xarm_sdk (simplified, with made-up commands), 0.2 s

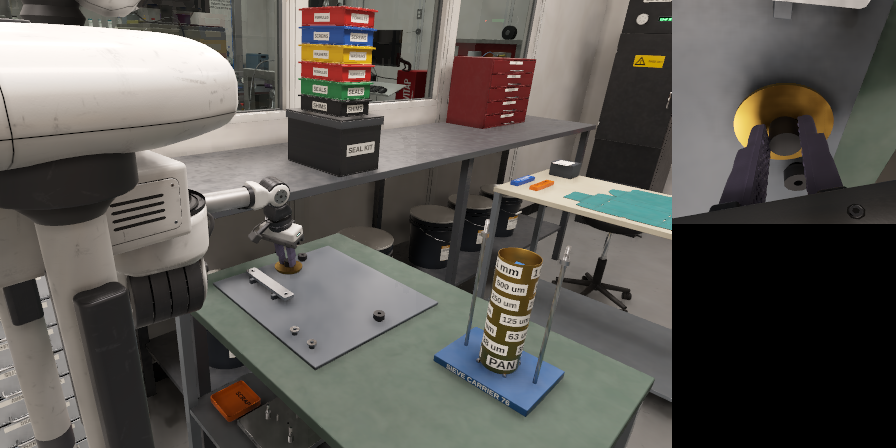R 762 337 877, 25 6 -97, -21 98 0, 23. Base. Camera 8 -515 1440, 69 62 -37, 68 -73 4
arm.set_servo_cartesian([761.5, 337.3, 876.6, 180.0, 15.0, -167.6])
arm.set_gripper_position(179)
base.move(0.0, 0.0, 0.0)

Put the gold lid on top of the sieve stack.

arm.set_servo_cartesian([761.5, 336.8, 880.0, 179.9, 15.0, -167.6])
arm.set_gripper_position(118)
